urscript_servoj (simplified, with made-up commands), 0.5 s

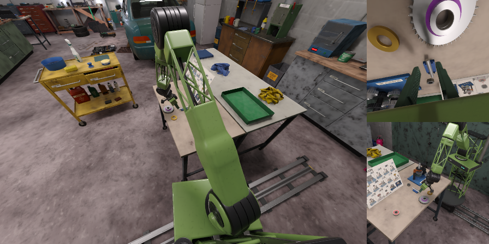R joints -19 49 106 -46 35 132, 829 151 50, 11 -41 -91, 96 29 -2, 36. Torso joints 676. Base. Camera 17 186 793, 64 -7 -76, -11 -99 0
servoj([-0.3232, 0.8612, 1.8586, -0.8103, 0.6161, 2.3060])
rq_move(167)
set_torso([0.676])
set_base([0.000, 0.000, 0.0000])

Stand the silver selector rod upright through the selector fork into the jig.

servoj([-0.3241, 0.8656, 1.8649, -0.8381, 0.6051, 2.3693])
set_base([0.000, 0.000, -0.0001])
